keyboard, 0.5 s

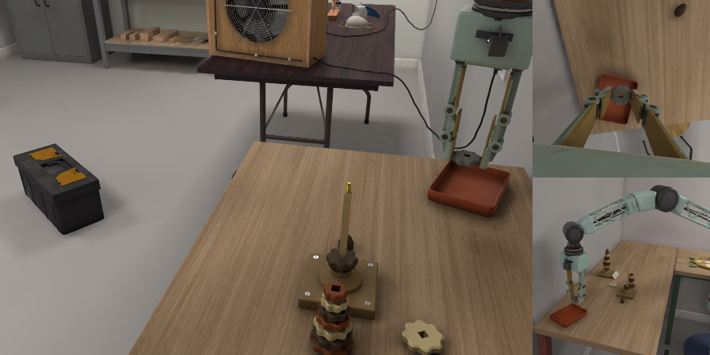R 365 395 796, -2 100 -2, -88 -1 48, 49. Base. Camera 1323, 0 49 87, 100 0 0

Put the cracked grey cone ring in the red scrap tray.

> d21 f36 w20 e1 x2
